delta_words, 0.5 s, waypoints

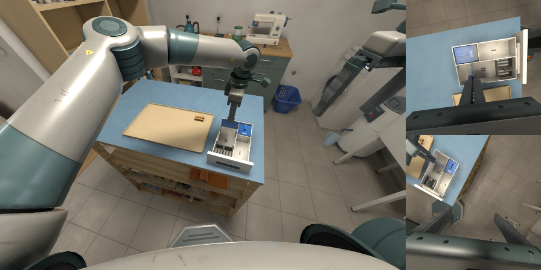R 375 232 285, 0 100 0, 100 0 9, 128. L 126 418 447, -1 100 0, -30 0 -95, 3. Camera 528, 0 76 64, 100 0 0

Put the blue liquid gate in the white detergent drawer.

R right 0 tipaway 0 L down 37 tipaway 0 close 3
